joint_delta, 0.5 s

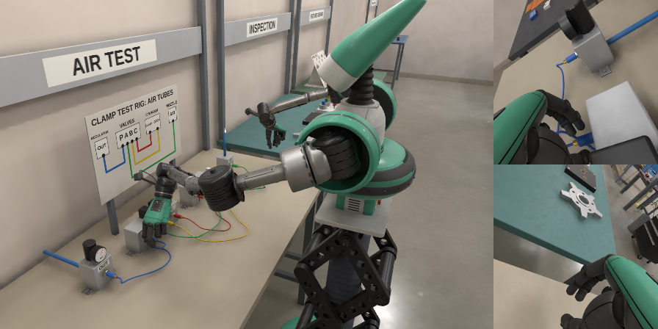R joints 88 67 -107 88 -120 94 -49, 442 -501 121, 1 -1 -100, -26 -97 1, 24, tips 15 27 124, 24 67 126, 7 66 125, -10 41 66, -22 39 59. L joints 68 23 -83 55 47 -101 137, 556 258 55, 4 -1 -100, 21 -98 2, 25, tips 15 -27 124, 24 -67 125, 6 -67 125, -10 -41 64, -22 -40 58. Torso joints 371. Base. Camera -124 1016 798, 38 -82 -44, -90 -43 1

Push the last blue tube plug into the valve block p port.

R500501500501500500500501t500500500i500500500m500500500r500500500l501500500 L499592523682517417550499t500501500i500500500m500500500r500501502l501501502
